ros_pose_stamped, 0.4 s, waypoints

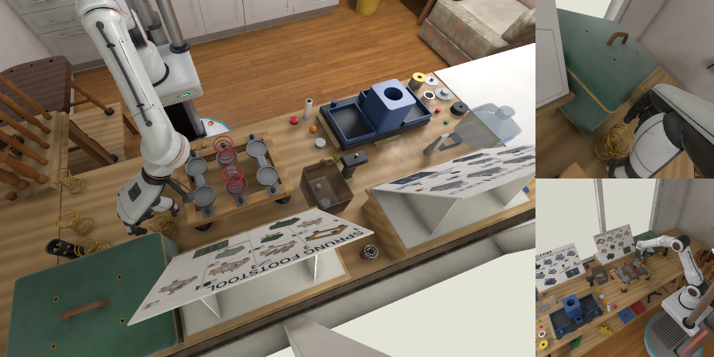R 687 -71 92, -1 -3 -100, 23 -97 3, 51, tips 22 16 177, 21 116 178, 9 62 105, -14 58 94, -31 55 85. Base. Camera 1019 174 798, -44 14 -89, 35 93 -2
pose: {position: {x: 0.6870, y: -0.0705, z: 0.0922}, orientation: {x: 0.993, y: 0.116, z: -0.006, w: 0.013}}
gripper: {position: 0.0514}
thumb: {thumb_x: 0.0218, thumb_y: 0.0163, thumb_z: 0.1770}
index: {index_x: 0.0212, index_y: 0.1162, index_z: 0.1783}
middle: {middle_x: 0.0089, middle_y: 0.0617, middle_z: 0.1054}
ring: {ring_x: -0.0140, ring_y: 0.0576, ring_z: 0.0937}
little: {little_x: -0.0305, little_y: 0.0553, little_z: 0.0850}
base: {forward: 0.0000, left: 0.0000, turn_left: 0.000}

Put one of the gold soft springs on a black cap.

pose: {position: {x: 0.6869, y: -0.0706, z: 0.0917}, orientation: {x: 0.993, y: 0.117, z: -0.005, w: 0.013}}
gripper: {position: 0.0444}
thumb: {thumb_x: 0.0208, thumb_y: 0.0213, thumb_z: 0.1770}
index: {index_x: 0.0212, index_y: 0.1112, index_z: 0.1783}
middle: {middle_x: 0.0089, middle_y: 0.0617, middle_z: 0.1055}
ring: {ring_x: -0.0140, ring_y: 0.0576, ring_z: 0.0939}
little: {little_x: -0.0302, little_y: 0.0553, little_z: 0.0850}
base: {forward: 0.0000, left: -0.0002, turn_left: 0.000}
